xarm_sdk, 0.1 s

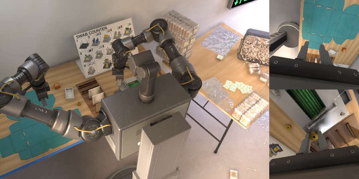R 493 -108 128, 0 0 -100, -89 45 0, 22. L 410 370 311, 0 0 -100, 100 -3 0, 32. Base. Camera -603 486 1557, 54 -35 -77, -49 -87 5
right.set_servo_cartesian([492.9, -108.2, 127.7, 179.9, 0.0, -116.6])
right.set_gripper_position(171)
left.set_servo_cartesian([409.6, 369.5, 311.5, -179.9, 0.0, 88.1])
left.set_gripper_position(250)
base.move(0.0, 0.0, 0.0)

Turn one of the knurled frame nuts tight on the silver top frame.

right.set_servo_cartesian([492.9, -108.2, 127.8, 179.9, 0.0, -146.1])
right.set_gripper_position(1)
left.set_servo_cartesian([409.8, 369.4, 311.5, -179.9, 0.0, 88.1])
base.move(-0.1, 0.0, 0.0)
